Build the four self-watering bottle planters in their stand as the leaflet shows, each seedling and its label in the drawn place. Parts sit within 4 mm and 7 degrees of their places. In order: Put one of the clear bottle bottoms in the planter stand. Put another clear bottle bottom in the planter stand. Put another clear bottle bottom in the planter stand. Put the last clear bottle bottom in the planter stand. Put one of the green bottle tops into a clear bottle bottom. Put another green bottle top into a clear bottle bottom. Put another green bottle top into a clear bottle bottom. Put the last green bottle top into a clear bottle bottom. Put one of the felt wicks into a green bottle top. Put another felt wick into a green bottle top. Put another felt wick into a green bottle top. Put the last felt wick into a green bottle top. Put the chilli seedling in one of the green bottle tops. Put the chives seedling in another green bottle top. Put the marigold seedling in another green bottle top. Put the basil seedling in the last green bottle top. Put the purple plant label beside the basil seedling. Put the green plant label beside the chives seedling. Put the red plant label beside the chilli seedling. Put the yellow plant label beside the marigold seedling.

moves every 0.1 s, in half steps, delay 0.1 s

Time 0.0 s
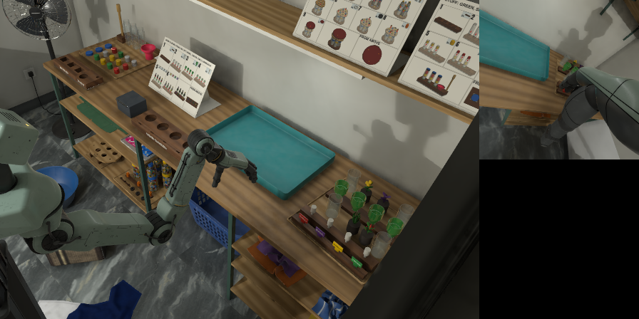C543 R508784528500600500592500538115t519487648i527625649m505626650r484626645e444796480

hold
B499500502
B498500508
B496500517
B494500526
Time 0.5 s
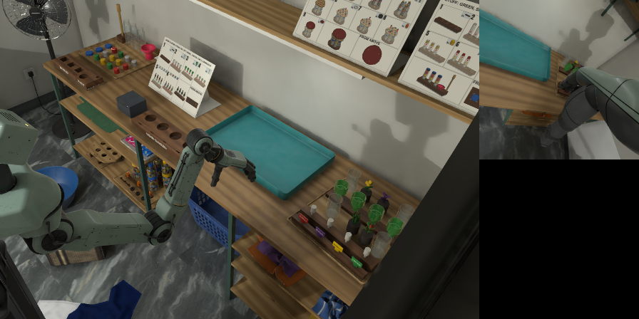C543 R506784530500600500592500540115t519487648i527625649m505626650r484626645e443796480

R497500503 B492500533
B490500540
R496498501 B488500546
B487499552
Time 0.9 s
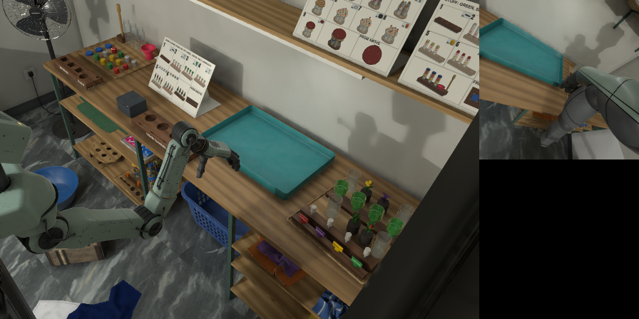C543 R486784546500600500586500551115t519487648i527625649m505626650r484626645e430796489

B487499557
B486499560
B485499562
B484499564
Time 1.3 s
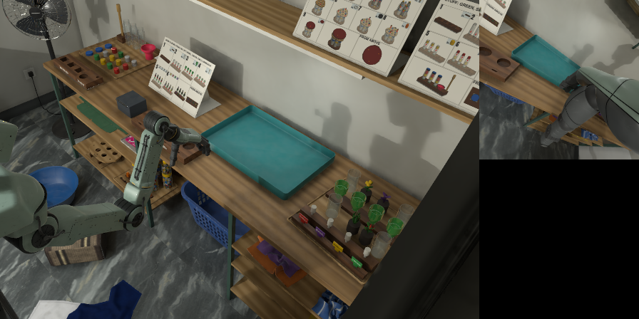C543 R456784563500600500575500566115t519487648i527625649m505626650r484626645e411796496

R497498500 B484499565
B484499564
B485499563
R501500499 B486499560
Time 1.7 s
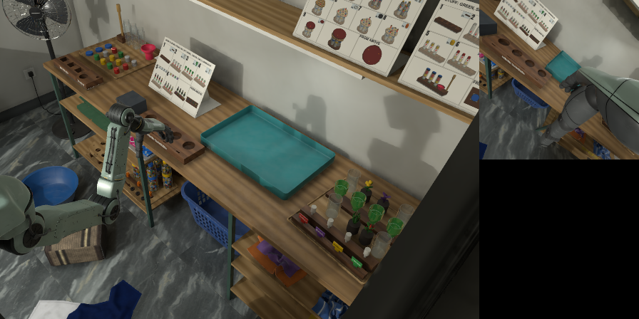C543 R419784575500600500560500580115t519487648i527625649m505626650r484626645e388796501

B486499557
B487499552
R501500499 B489499546
B490499539
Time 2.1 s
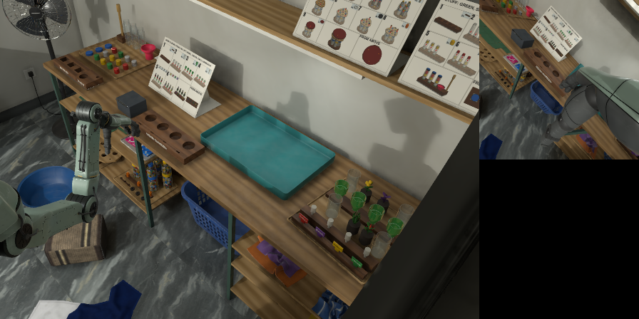C543 R388784579500600500546500589115t519487648i527625649m505626650r484626645e370796501

B492499532
R503500500 B494500525
B496500517
R504500499 B498500509
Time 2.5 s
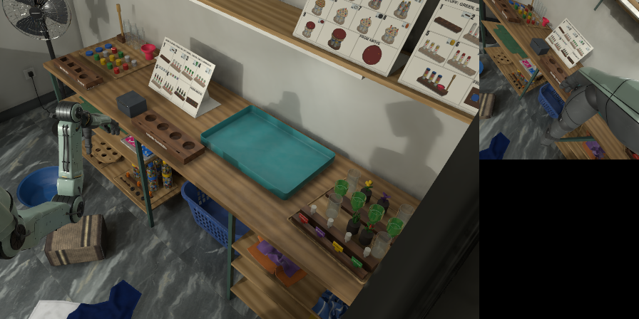C543 R372784579500600500539500592115t519487648i527625649m505626650r484626645e361796500

hold
B500500502
B499500503
B499500505
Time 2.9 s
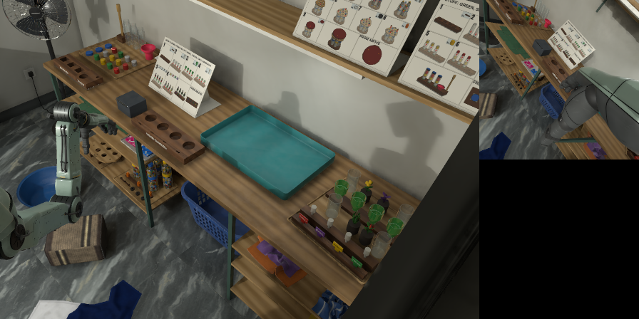C543 R371784579500600500538500593115t519487648i527625649m505626650r484626645e360797499

B499500506
B498500507
B497500508
B498500510
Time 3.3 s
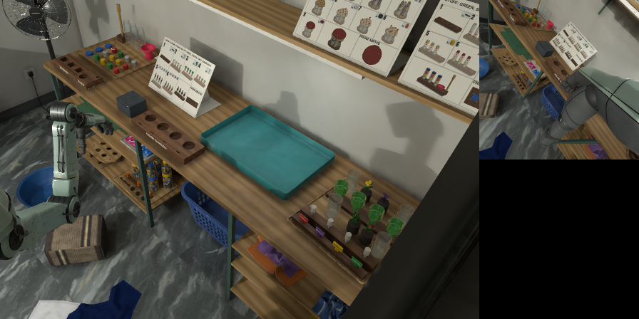C543 R368784579500600500536500593115t519487648i527625649m505626650r484626645e358797499

B498500511
B497500512
B496500513
B496500514
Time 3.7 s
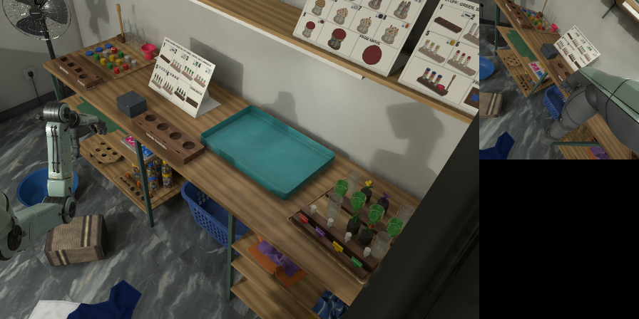C543 R360784578500600500532500595115t519487648i527625649m505626650r484626645e354797498

B497500515
B497500516
B496500517
B496500517
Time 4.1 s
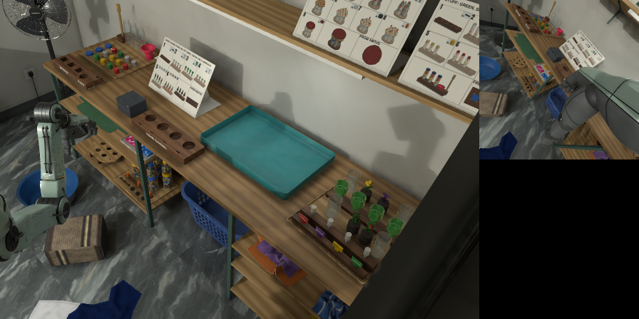C543 R351784577500600500528500596115t519487648i527625649m505626650r484626645e348797497

B496500517
B495500517
B495500517
B496500517
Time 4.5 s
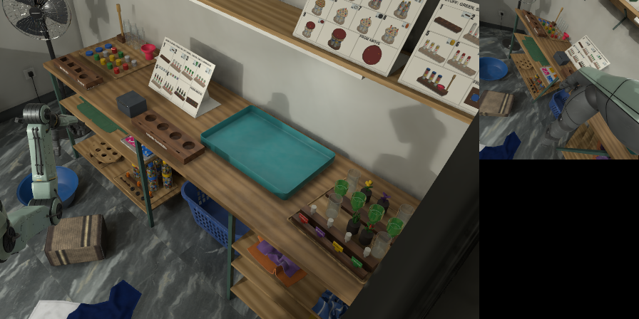C543 R341784575500600500522500597115t519487648i527625649m505626650r484626645e342797495

B496500517
B496500517
B496500516
B496500515
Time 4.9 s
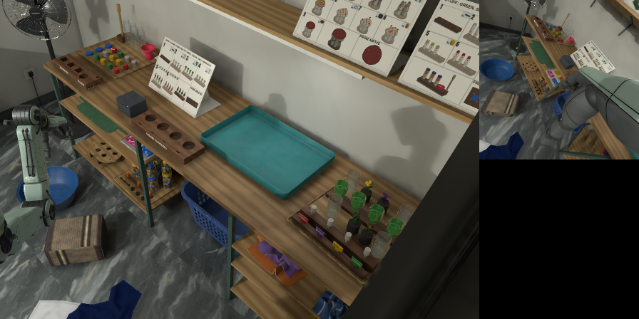C543 R331784573500600500517500598115t519487648i527625649m505626650r484626645e337797493

B497500515
B497500514
B497500513
B497500512
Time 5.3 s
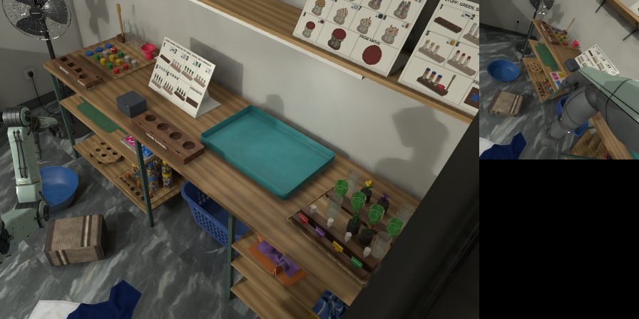C543 R324784571500600500514500599115t519487648i527625649m505626650r484626645e333797492

B497500511
B498500509
B498500508
B498500507
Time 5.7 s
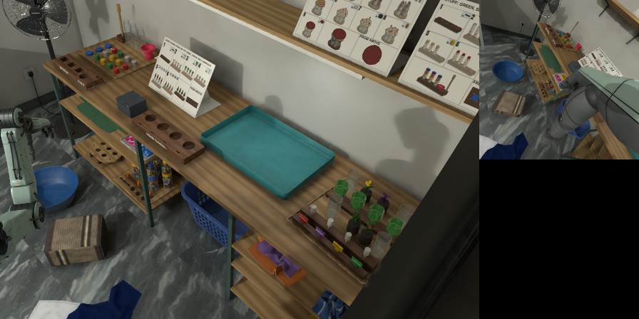C543 R318784569500600500510500599115t519487648i527625649m505626650r484626645e329797490

B499500506
B499500504
B499500502
hold
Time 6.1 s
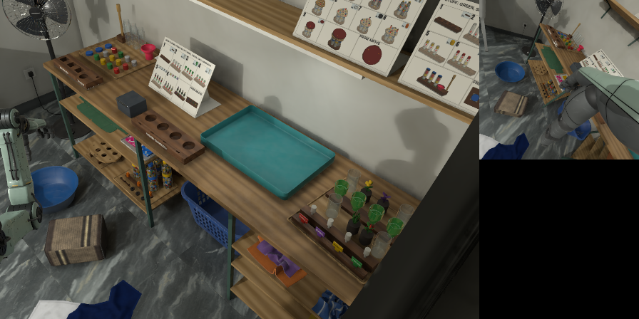C543 R315784568500600500509500600115t519487648i527625649m505626650r484626645e328797489

hold
hold
hold
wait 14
B504500496
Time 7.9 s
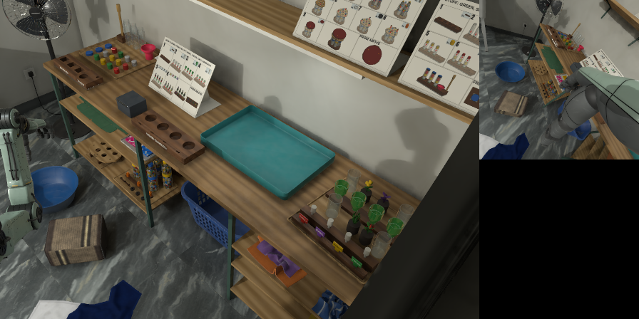C543 R315784568500600500509500600115t519487648i527625649m505626650r484626645e328797489

B510500489
B518500481
B526499473
R504502504 B533499465
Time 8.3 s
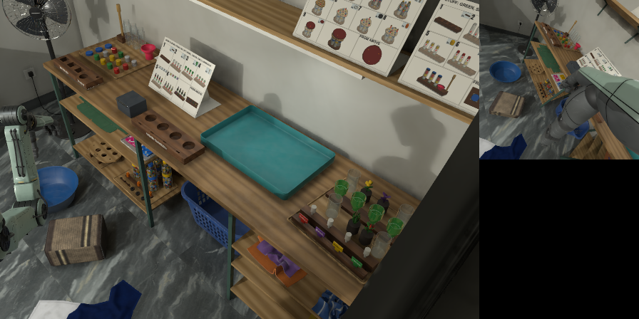C543 R326784577500600500514500599115t519487648i527625649m505626650r484626645e334797497

B539499459
B545498453
B550498447
R504502502 B554497444
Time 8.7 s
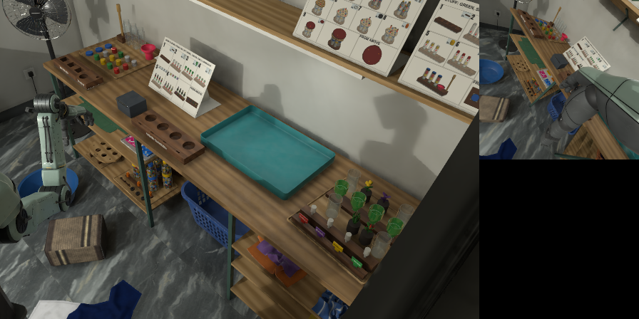C543 R356784597500600500528500596115t519487648i527625649m505626650r484626645e353797517

B558497439
B560497438
B561496437
B561496436
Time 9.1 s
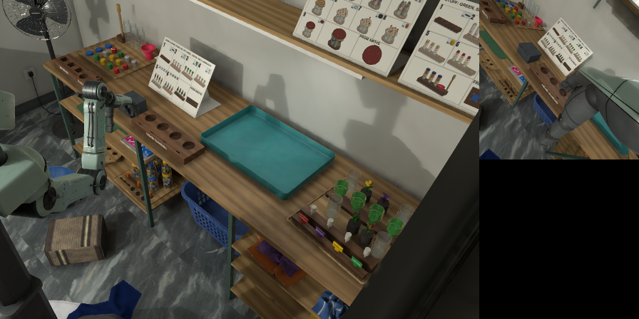C543 R401784617500600500547500588115t519487648i527625649m505626650r484626645e382797539

B560496438
B558497440
B556497443
B552497446
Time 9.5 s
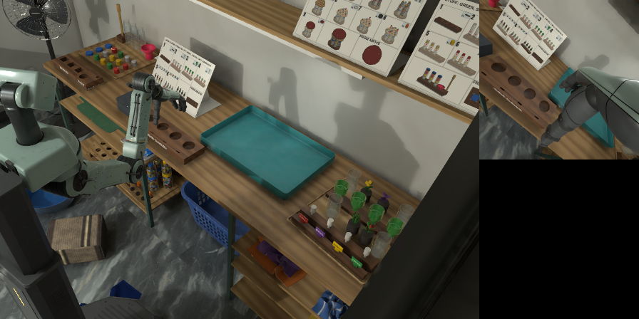C543 R447784628500600500562500578115t519487648i527625649m505626650r484626645e414797555

B547497451
B541498458
B535498465
B528499471
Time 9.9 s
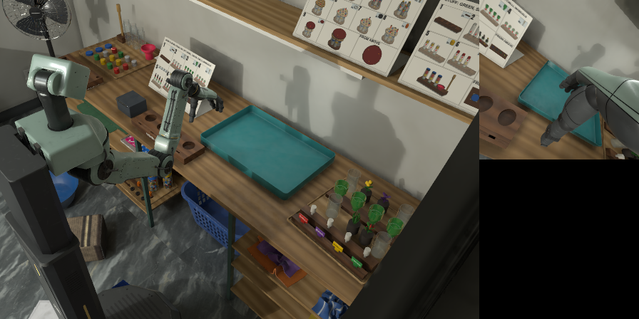C543 R482784630500600500573500569115t519487648i527625649m505626650r484626645e439797562

R497498500 B521499479
B513499487
R494498500 B506499494
hold
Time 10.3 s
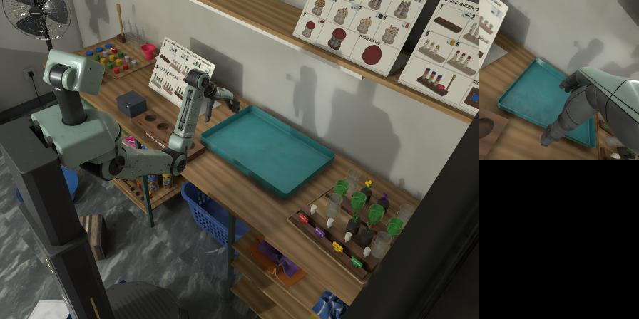C543 R493784630500600500576500566115t519487648i527625649m505626650r484626645e447796564

B501499497
B502499496
B503499496
B503499495
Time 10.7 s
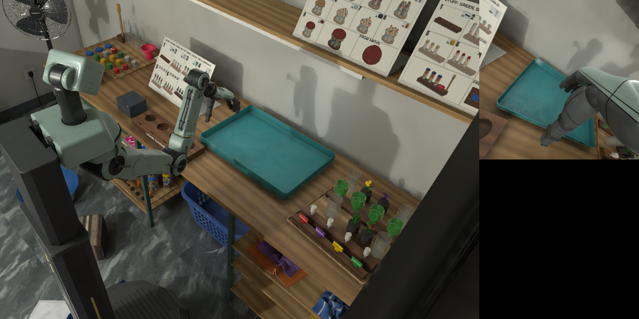C543 R495784630500600500576500565115t519487648i527625649m505626650r484626645e448797564

B504499494
B506499494
B507499494
B507499494
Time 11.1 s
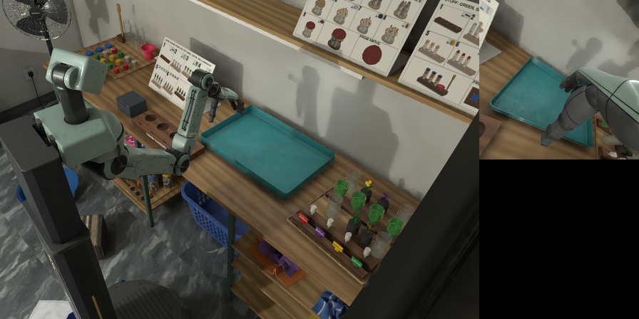C543 R499784629500600500577500563115t519487648i527625649m505626650r484626645e452797564

B507499494
B508499493
B509499492
B509499491
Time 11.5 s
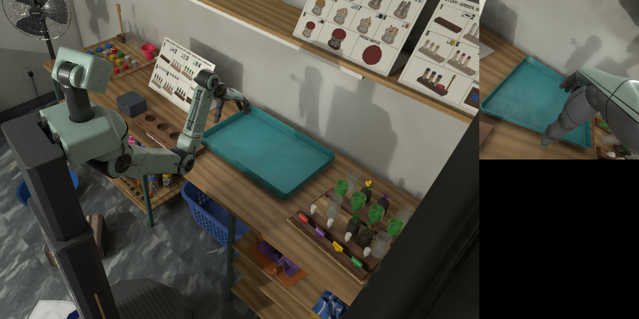C543 R506784628500600500579500561115t519487648i527625649m505626650r484626645e457797565

B510499491
B510499491
B510499491
B510499490
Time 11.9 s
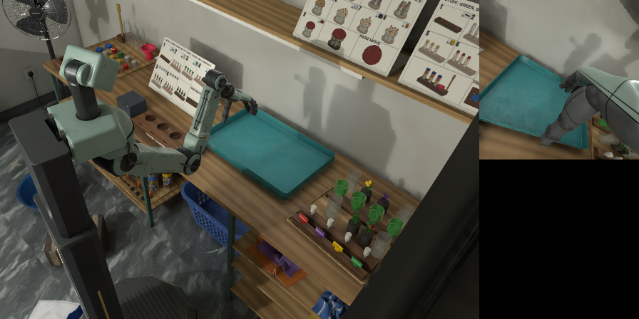C543 R514784627500600500581500559115t519487648i527625649m505626650r484626645e463797566

B511499490
B510499491
B510499491
B510499490
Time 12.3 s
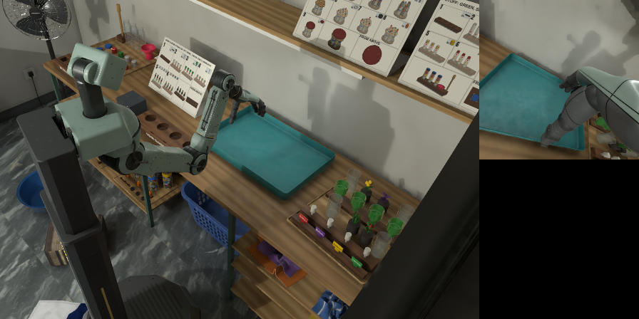C543 R523784626500600500583500556115t519487648i527625649m505626650r484626645e469797566

B510499491
B510499492
B509499492
B508499493
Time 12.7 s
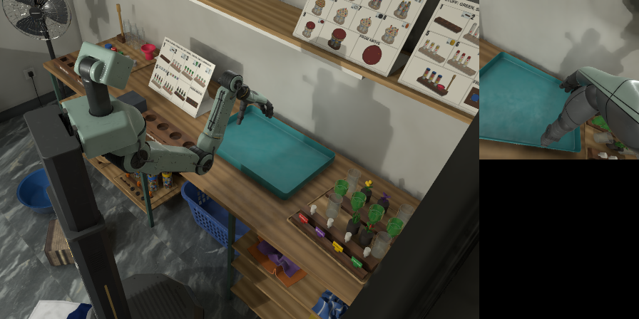C543 R530784624500600500585500553115t519487648i527625649m505626650r484626645e474797566

B508499493
B508499493
B507499493
B506499494
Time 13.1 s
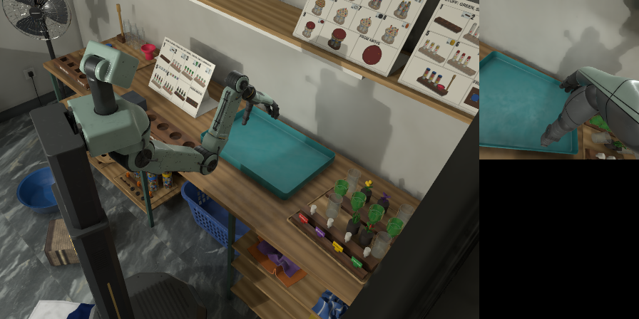C543 R537784623500600500586500551115t519487648i527625649m505626650r484626645e480797567

B506499494
B505499495
B504499496
B503499496
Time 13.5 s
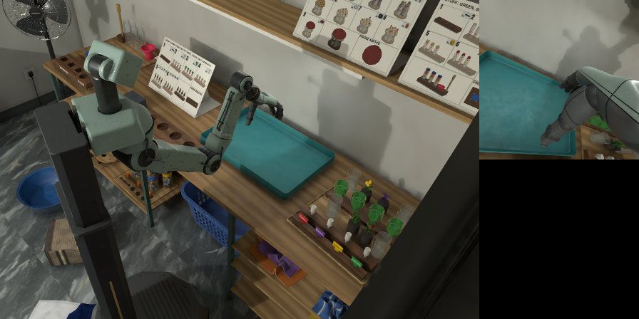C543 R540784623500600500587500550115t519487648i527625649m505626650r484626645e482797567

B502499496
hold
hold
hold
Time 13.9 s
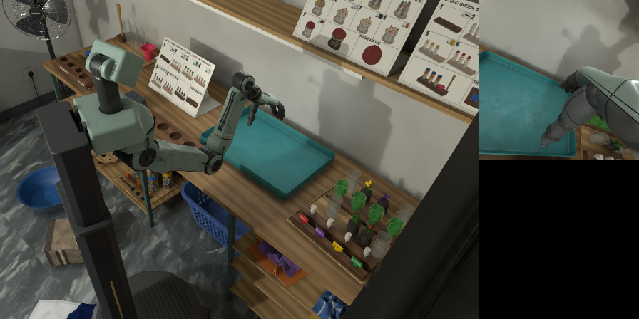C543 R541784622500600500587500550115t519487648i527625649m505626650r484626645e483797567

B500500500
hold
hold
hold
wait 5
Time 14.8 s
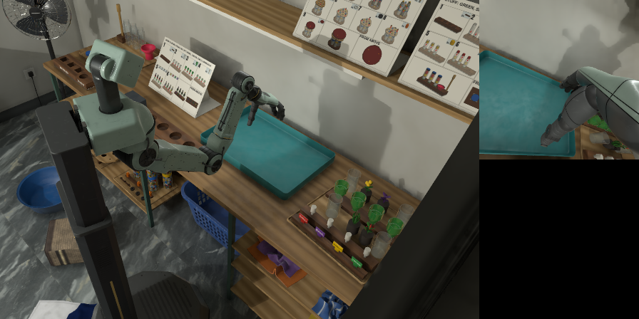C543 R541784622500600500587500550115t519487648i527625649m505626650r484626645e483797567

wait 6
B502500501
B512500503
B526500507
B537501515
